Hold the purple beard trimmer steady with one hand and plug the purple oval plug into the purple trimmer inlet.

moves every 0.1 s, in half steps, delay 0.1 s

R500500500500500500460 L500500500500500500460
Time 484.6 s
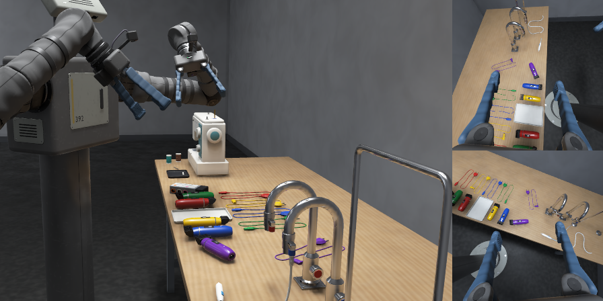C511 R456533542564573522557473422124e383531465 L481531609528575439404521482124e484532712

R514514497502504502460 L511514491500498502460
R534536493505512506460 L530536477500494504460
R551560492507520507460 L551562461501490506500
R561578491507524509460 L564584450501486506460
R562586493507526509473 L569596444501486506460
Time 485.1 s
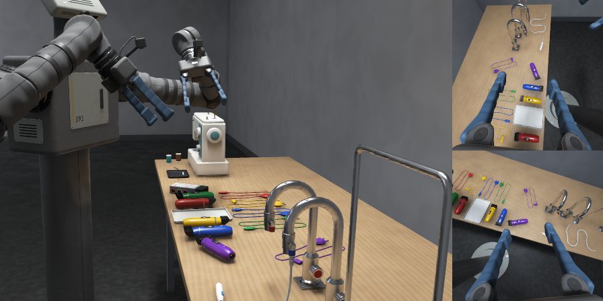C511 R461539541563575520552477418074e384533466 L487537605528575441404519479085e484534711

R558592493507528509500 L575602441501484508468
R552596496509528509500 L577604439501484508500
R544596498509528509500 L579604439499482508500
R542596498509528509500 L577604439499482506500e502564452
R544594498507528511500 L579604439499482506500e502564448
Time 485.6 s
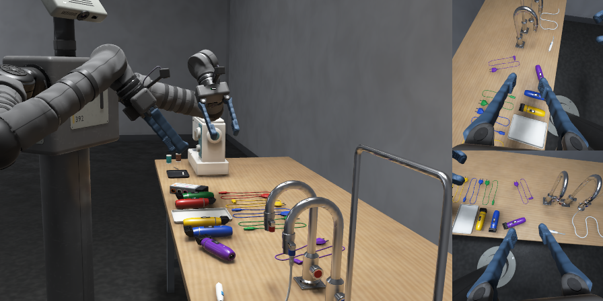C511 R472558540561578512537486408052e390542469 L502557593529578444406513469052e486545704

R548594498507526511500 L579604439501484506500e499562444
R550592496507526511500e528530522 L579604439501484508500
R552592496509528509500e526520518 L579604439501482508500
R554590495509528509500e527506514 L579604437501482508500e503534444
R552588494507526509500e529498514 L579604437501482506500e505528441
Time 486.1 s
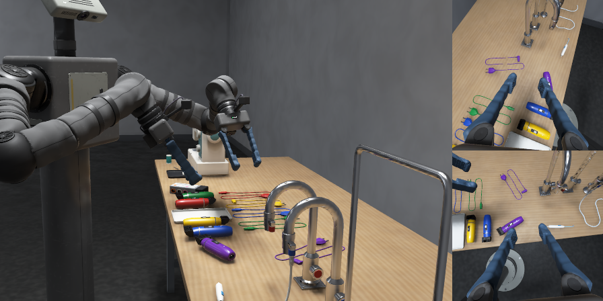C511 R482577540556583506520493402052e396550473 L518578581530580448409508459052e486557692

R550582494507524507500e531500515 L579602437499484506500e507516441
R544572494507522507500e529498514 L577600439499484506500e506518435
R538562497506518505500e525502514 L577600439499482506500e504516429
R530550497505514506500e521504512 L575596441501484506500e506510427
R522538498502512504500e515502509 L570592446501484506500e504510425
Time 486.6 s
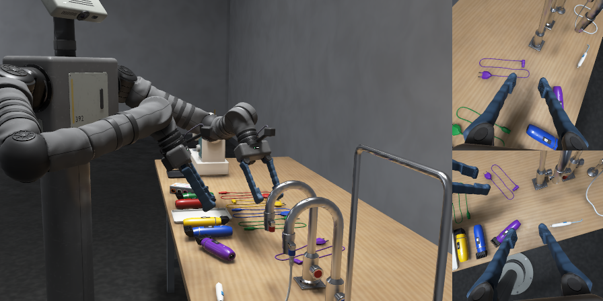C511 R491592539551586501504499400052e402550476 L533599569532582452414503448052e487562680

R514524499502508502500e512496505 L562584452498488504500
R508514499e506490499 L551578458498490504500
Re502490498 L539568465
L527562470500496500500
L518550476
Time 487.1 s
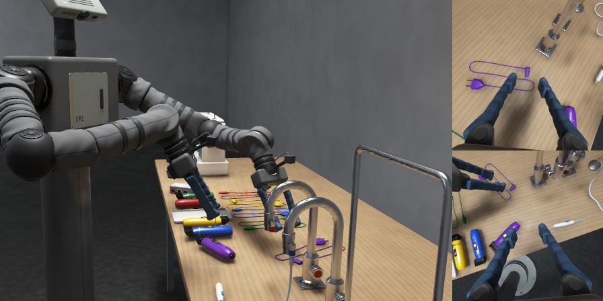C511 R494597538550586500500500400052e405549478 L544615560532583454418500443052e487565665

L513540483
L509526487
Le499500494
L502506496
hold
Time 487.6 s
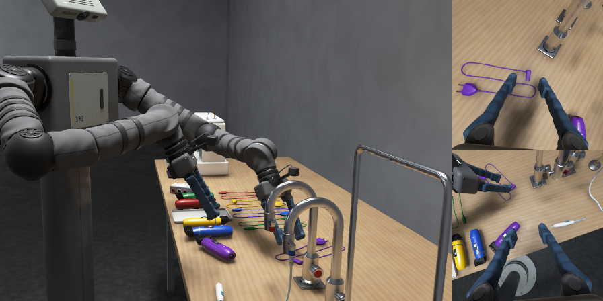C511 R494597538550586500500500400052e405548477 L547622557532583455418500442052e485567660

hold
hold
L507512489498500498474
L514524479496500498500
L519536468496500498500
L519538466496500498500
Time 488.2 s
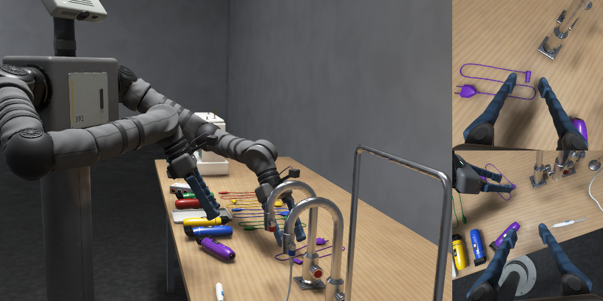C511 R494597538550586500500500400052e404549477 L548624555533583454418500442052e485567658

L516538473496500496500
L512538481
L507534489
L503528494
L500518498
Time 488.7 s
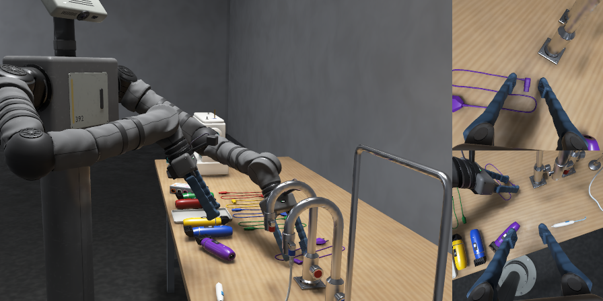C511 R494597538550586500500500400052e405549477 L551631550534581452418500442047e483570651

hold
hold
hold
L502500500500500500487
hold
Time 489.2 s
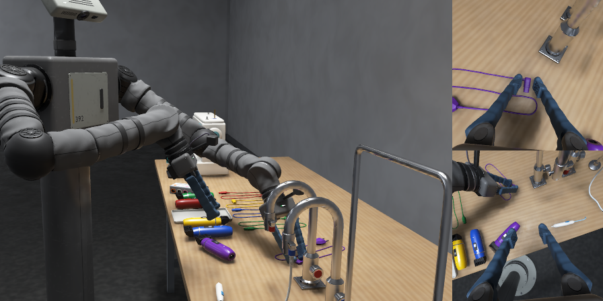C511 R494597538550586500500500400052e404549477 L551634550534581452418500442026e482571650

hold
hold
L498500500500502500497
L492498499500514500500
L486500497500528500500
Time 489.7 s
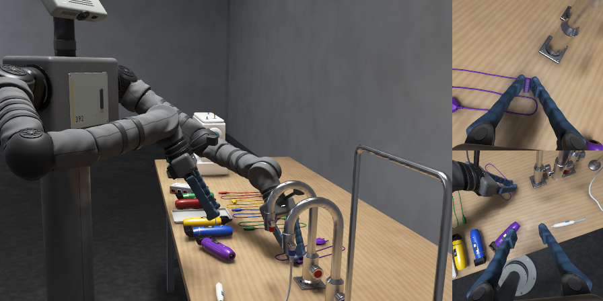C511 R494597538550586500500500400052e404549477 L551634550534581452418500443013e482571650

L480500498500540500496
L476500498500544500509
L474500498500546500490
L474500498500548500500
L474500498500548500500
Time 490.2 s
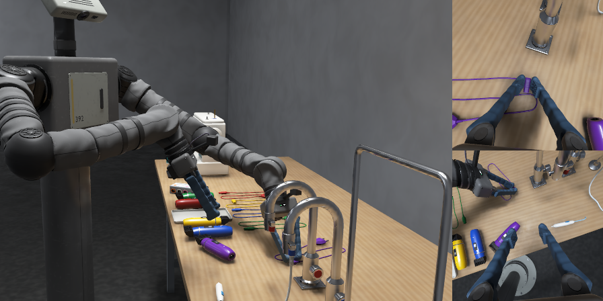C511 R494597538550586500500500400052e404549477 L547634550520581445406500467013e483569651

L476500498500548502509
L478500498500542502490
L478512498500536502511
L482512498500524500500
hold
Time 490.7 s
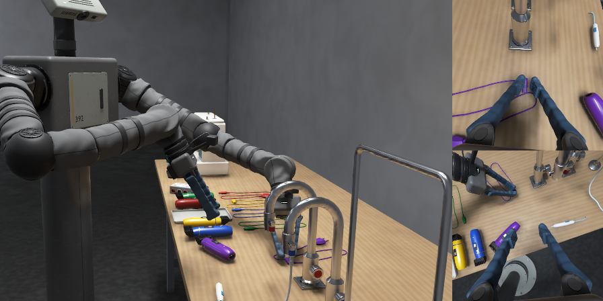C511 R494597538550586500500500400052e405549477 L543632549503580441400501496011e485565649

hold
hold
L494512499
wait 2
L500500500500500500500
hold
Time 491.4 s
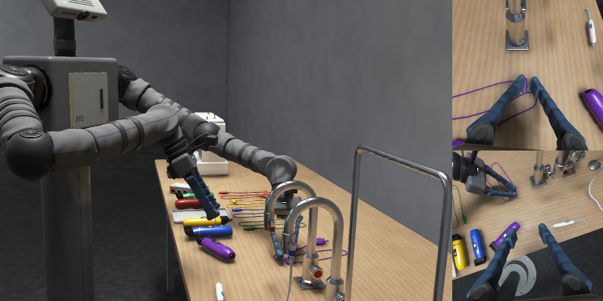C511 R494597538550586500500500400052e404549477 L542632549501580441400501500013e485565648

hold
hold
hold
L500478504500500500540
L499454512500500500540
L495428535502496500540
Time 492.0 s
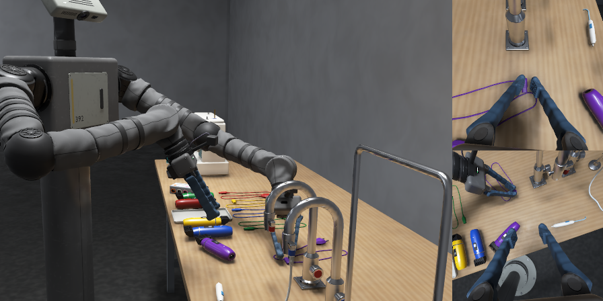C511 R494597538550586500500500400052e404549477 L542631549501580441400501500013e485565648

R504502502 L489420559504490502540
R527510506500496500500 L483426584508484503540
R555522511500494500500 L477436600510480503540
R580534515500490500500 L471446609510478505516
R594540520500488500500 L465450611510476505500
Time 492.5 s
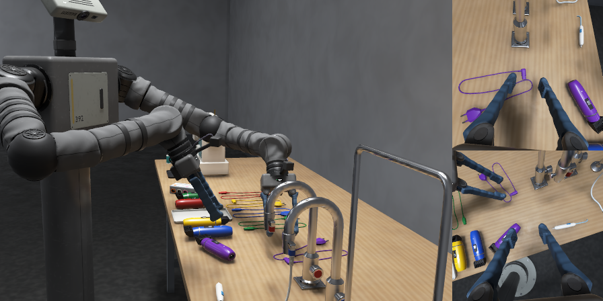C511 R497598539550586501502500400052e406549479 L540617561505582444400501492053e489560667

R600542521500486500500 L453456606510472505500
R604542521500486500500 L438462602510470505500
R604542521500486500500 L421472589510466505500e478492596
R604542521500488498500 L408482578510464505500
R604542521500488498500 L401490563508464505500
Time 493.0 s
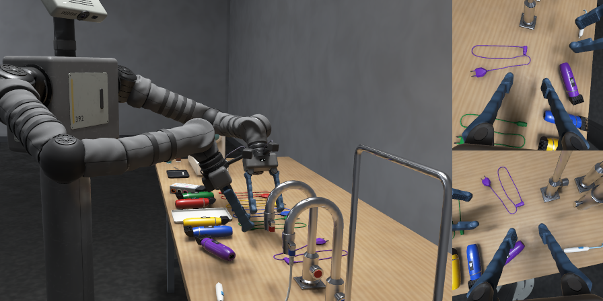C511 R517606543549587505511500401052e418553490 L530608582514586452404500473066e487556690

R600542521500488498500 L402496551506466503500
R590542518500490498500 L409500542506468503500
R578542515 L417502535504472504500
R561542513500496498500 L430500530504476504500
R549540510 L440502525504480504500
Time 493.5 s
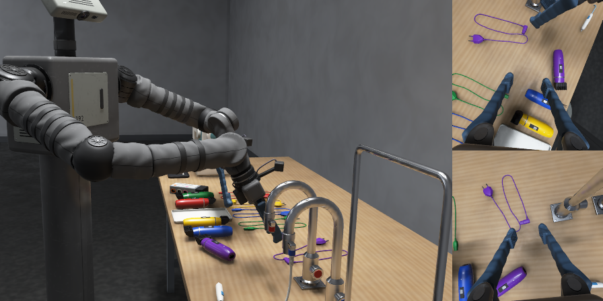C511 R536615547548587509518500402052e430556504 L511607593523589460413500451066e483557701

R537534507 L454500520504484502500
R526526504 L465500515502488502500
R516516505 L479500510
R510508501 L488500505
hold
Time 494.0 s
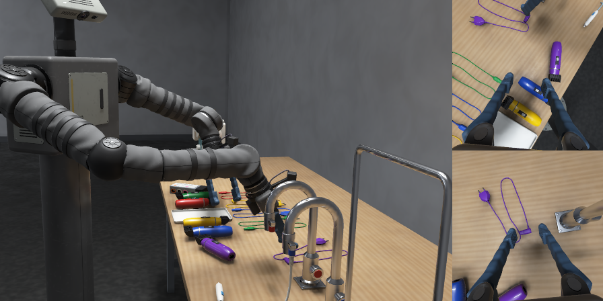C511 R544621549549587510519500402052e434558513 L501607597526590464419500441066e481557703

hold
hold
hold
R510514503500496500461
R523526506500492500500
R531538509500488500500
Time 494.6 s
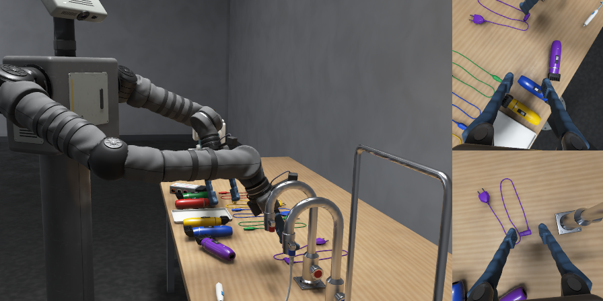C511 R545622549549587510520500402052e435558514 L501607597526590464419500441066e481557703

R533540509500488498500
R529540508500490498500
R525538506500492498500
R516532505
R510528501
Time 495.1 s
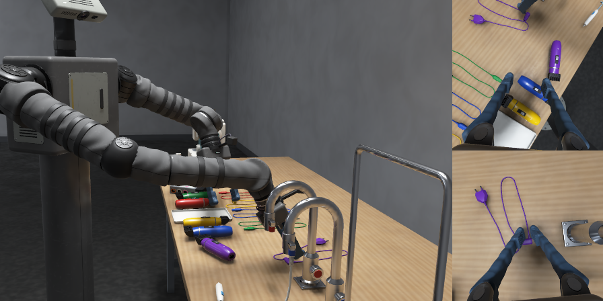C511 R551630551548587514527500404013e439559524 L501607597526590464419500441066e481557703

R504522500
R502518500
hold
hold
R502506498
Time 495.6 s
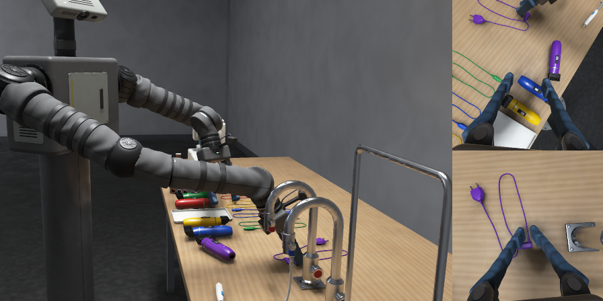C511 R552634551548586514528500404013e440560528 L501607597526590464419500441066e481557703

R502506498500500500494
R502506498500500500494
R502506498500500500494
hold
hold
R500504500500500500494
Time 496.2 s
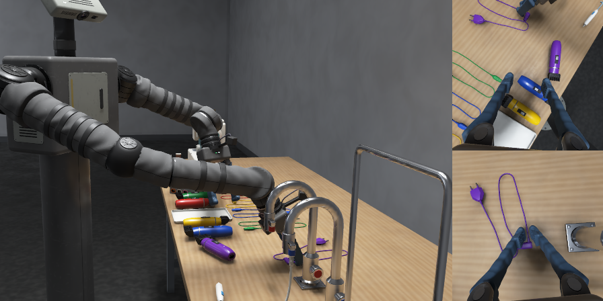C511 R552634551548586514528500404004e440560528 L501607597526590464419500441066e481557703

hold
hold
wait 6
R497482506
R491460509 L499500494
R473438508 L487502469500498500500
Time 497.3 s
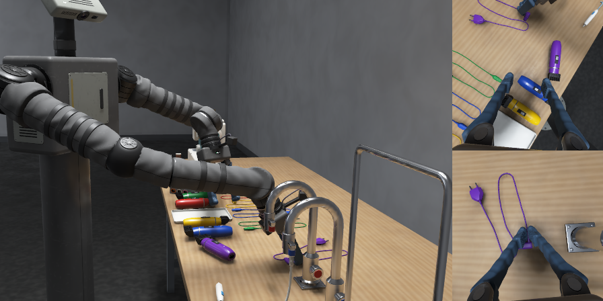C511 R552634551548587514528500404002e440560528 L501607597525590464419500441066e481557703

R450432504 L475506440
R424450499 L464508413502496500500e532510405
R403470492 L459510399502496500500e541490390
R394488481500500502500 L462518403e541474392
R391496469 L464528413500496500500e534470405
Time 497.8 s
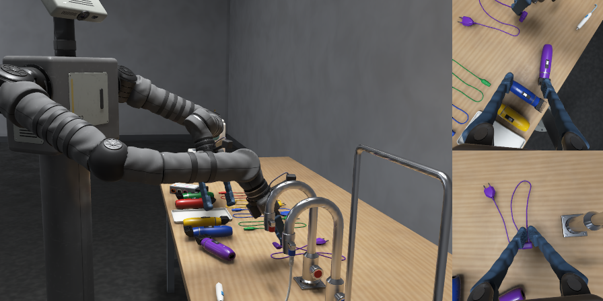C511 R542623551549586514528499404002e433559511 L496608585526590465420500440066e486559691

R396498457500502502500 L472536432e524476424
R401500448502504502500 L477540448e515484442
R409502444 L485536463e509488459
R417500445502504502500 L490530475e506492471
R430500452 L495520484e504490482
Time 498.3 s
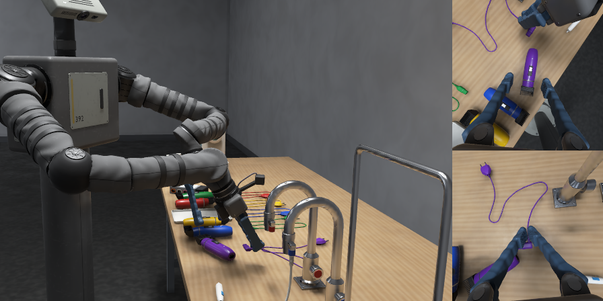C511 R522622543549586513526500403002e417561493 L491615571527590466421500438066e491554675

R440500459500502500500 Le505488490
R453500468500502500500
R464502475
R477502484
hold
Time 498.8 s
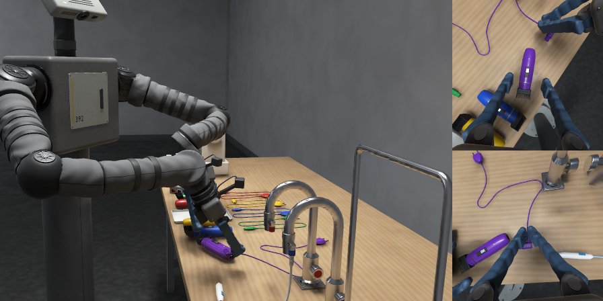C511 R510622535549586512524500403002e406561484 L490618569527590466421500438066e492552673

hold
hold
hold
L505518494
L511538487500502498500
L517552483
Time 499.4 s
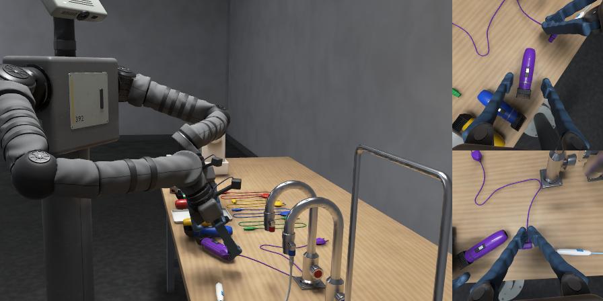C511 R508622534549586512524500403002e405560483 L490618569527590466421500438066e492553672

L518556480
L517552483
L515546483
L511536487
L509528489
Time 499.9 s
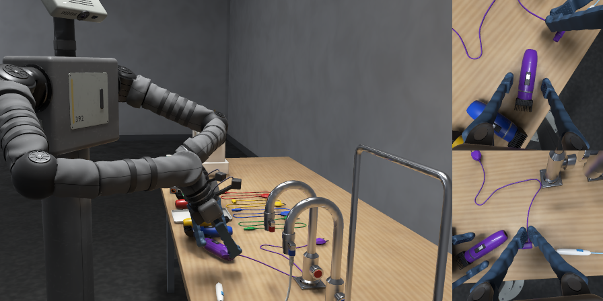C511 R508622534549586512524500403002e405560483 L493628565527590466421500439066e490558669

L505518494
hold
hold
L500500500500500500460
L500500500500500500460
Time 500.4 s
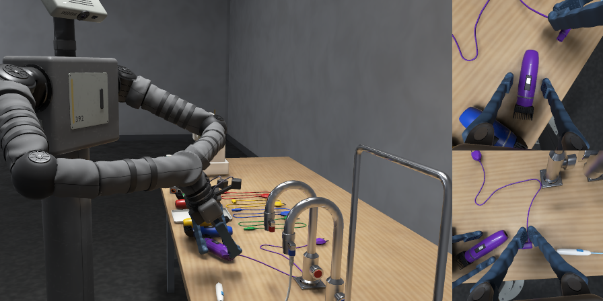C511 R508622534549586512524500403002e405560483 L495632564527590465421501439066e489561668

L500500500500500500460
hold
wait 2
L500500500500500500460
L500500500500500500490
L500500500500500500490
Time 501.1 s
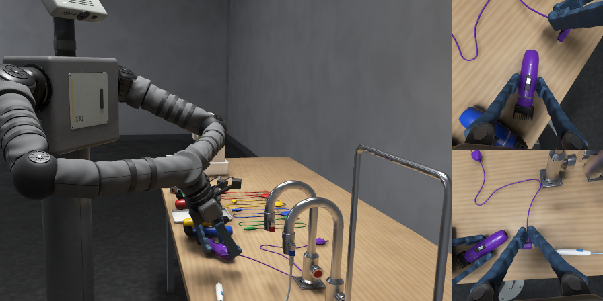C511 R508622534549586512524500403002e405560483 L495632564527590465421501439038e489561668

L500500500500500500490
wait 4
L500500500500510500500
L500500500500520500500
L500500500500532500500
L498500500500536500500
L498500498500538500500
R500502502 L498500500500536500500
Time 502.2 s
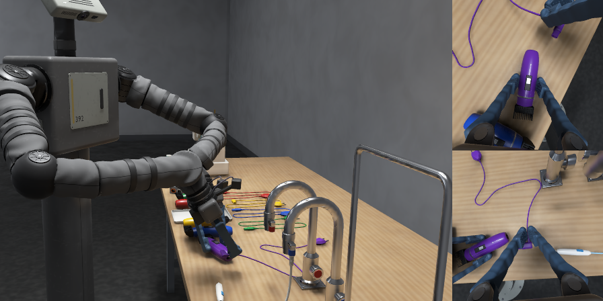C511 R508622534549586512524500403002e405560483 L494632564522590462413501451038e489559671

R501512506 L500500500500532500500
R499526514498500502500 L500500500500528500500
R500536518 L500502500500522500500
R498540520498502502500 L500502500500518502500
R497534516
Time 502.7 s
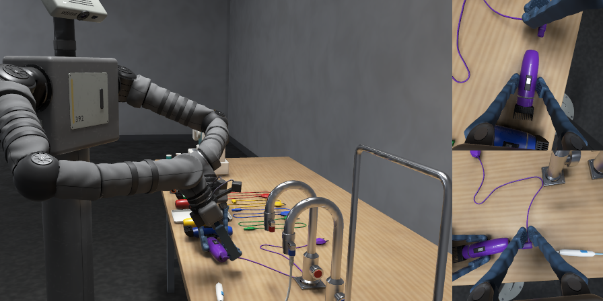C511 R508625535549587512524500403002e405562484 L494632564513590458404501471038e490557673

R499528512
L500502500500502500500
R500510504
hold
R500502502500500502500
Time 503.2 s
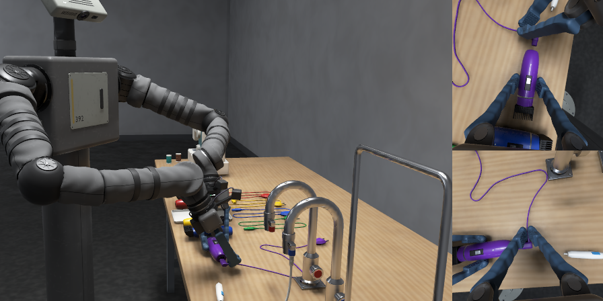C511 R508631538548587511523499403002e406565486 L494632564511590457403500476038e490557673

hold
hold
hold
R501500506500498498500
R501498512502496496500
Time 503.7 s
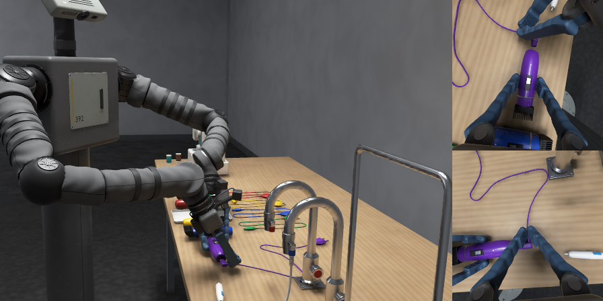C511 R508631538548587511523500403002e407565487 L494632564511590457403500476038e490557673

R499498516501496494500
R499498514
R497500514502498496500
R497500514
R497500512
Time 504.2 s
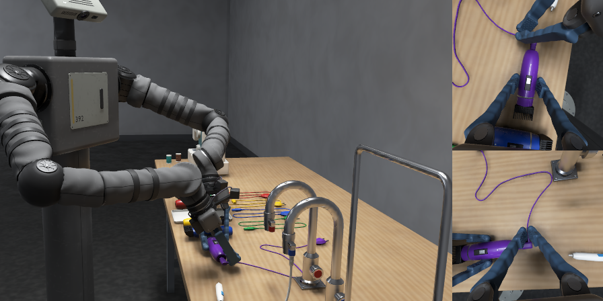C511 R508631541550586513526500403002e406566487 L494632564511590457403500476038e490557673

R497500512
R495500512
R493502515
R491502515
R489502515
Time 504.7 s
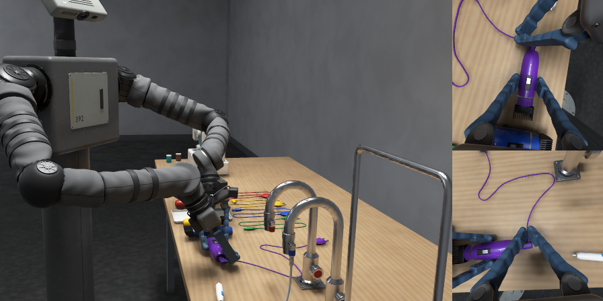C511 R507631543551585513526499403002e406566487 L494632564510590457403500477038e490557674

hold
R491502513
hold
hold
R498502502
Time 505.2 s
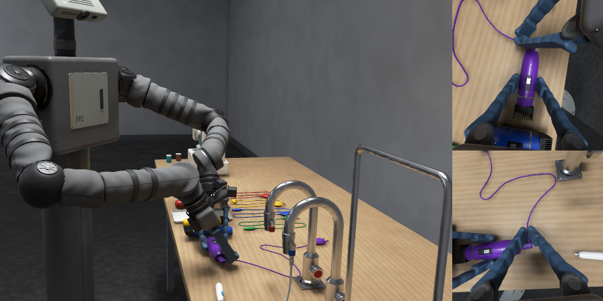C511 R507630543551585513526499403002e406567487 L494632564510590457403500477038e490557674

R504502496500500502510
R504502496500500502507
R504500496
L502502498
hold
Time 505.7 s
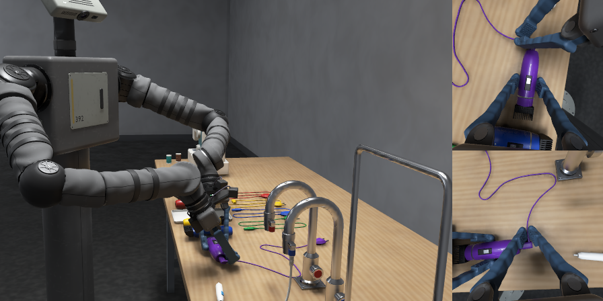C511 R507631543550586513526499403012e406566487 L494632564510590457403500476038e490557674

hold
R500498498
R500488498
R500478496502500500500
R499472490512500503500
R496476480523500506487
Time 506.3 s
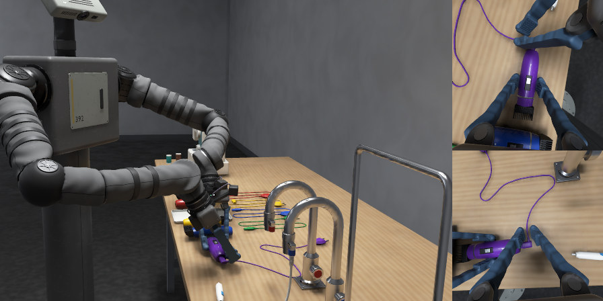C511 R507629543550585513526500403013e406566487 L494632564511590457403500476038e490557673

R493490466531500509500
R490504459533500507500
R491520463525500506500
R492528475
R495528488
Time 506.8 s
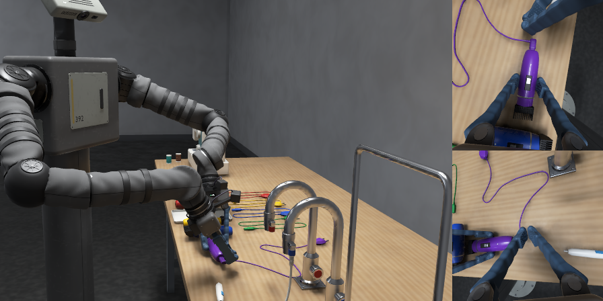C511 R506628536546584529525519405000e401565483 L494632564511590457403500476038e490557673

R496522498502500500500
R497512508
R495506516
R494502523
R494500525
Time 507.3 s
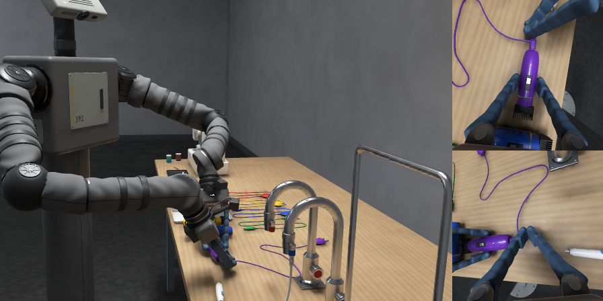C511 R505631537546584530525520405000e399567484 L494632564511590457403500476038e490557673

R492500529
R493502535
R491502539
R490502543
R488502547
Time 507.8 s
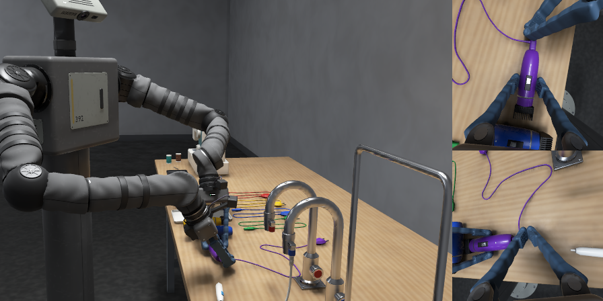C511 R504631540546584529525519405000e399568484 L494632565510590458403500476038e490556674

R490502545
R490502543
R491502537
R497502516
R503502494
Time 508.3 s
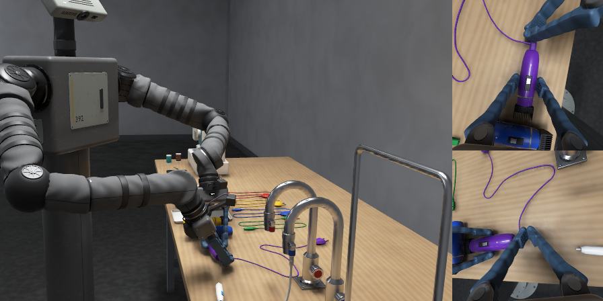C511 R504631541547584527524518405000e400568485 L494632566510591459403500476038e490556675

R508502475
R511502463
R509502461
R509500463
hold
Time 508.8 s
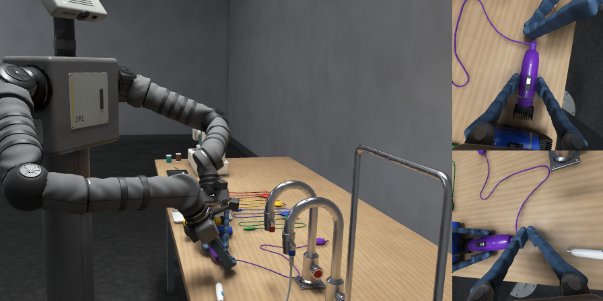C511 R505632536545584530525520405000e399567484 L494632564511590458403500476038e490556673

hold
R502500496
hold
hold
hold
L500502500500500500528
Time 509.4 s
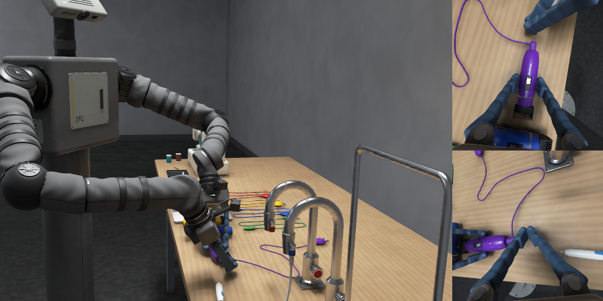C511 R506632534546584530525520405000e399567483 L494632564511590458403500476038e490557673

hold
hold
hold
hold
hold
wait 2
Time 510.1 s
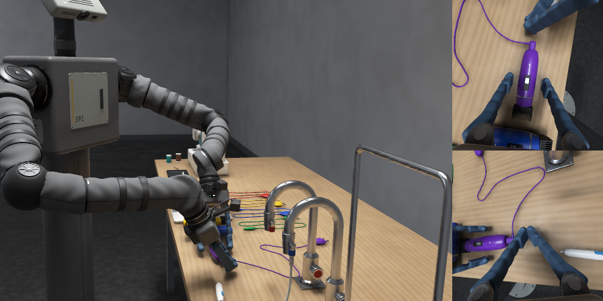C511 R506632534546584530525520405000e399567483 L494633564510590458403500476066e490557673

R500486498 L499488506
R499462494 L495466516
R491434487500500500540 L494438529
R470414476500500500540 L493414541
R451408466500500500540 L496402549
